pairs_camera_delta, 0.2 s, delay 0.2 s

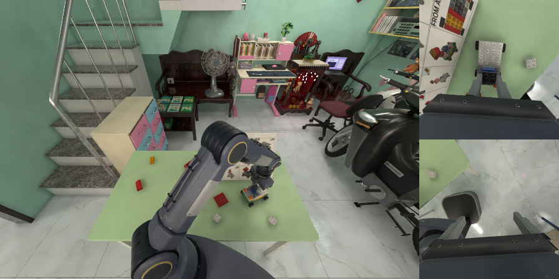R 503 385 307, 0 73 68, 87 34 -36, 110. L 241 244 720, 0 74 67, 38 63 -68, 31. Base. Camera 1506, 0 -74 -68

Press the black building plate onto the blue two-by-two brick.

R: position x=+0 y=+0 z=+0 rotation rx=+0.0 ry=+0.0 rz=-0.1 | L: position x=-1 y=-1 z=+1 rotation rx=+0.0 ry=+0.3 rz=+0.0 grip=-11 | base forward=+0 left=+0 turn_left=+0.0
